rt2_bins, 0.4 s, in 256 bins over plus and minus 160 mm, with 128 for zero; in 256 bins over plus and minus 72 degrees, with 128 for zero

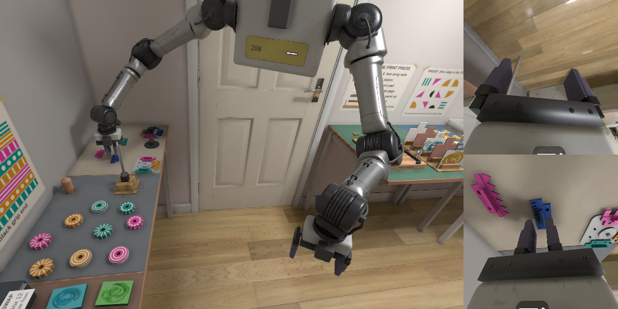R 306 -604 43, 0 0 -100, -56 83 0, 20. L 541 268 150, 0 0 -100, 0 100 0, 94. Base. Camera 926 162 645, -79 -26 -56, -37 93 8

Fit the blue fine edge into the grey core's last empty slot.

0 126 129 120 128 128 127 200 128 128 128 128 128 128 0 128 128 128
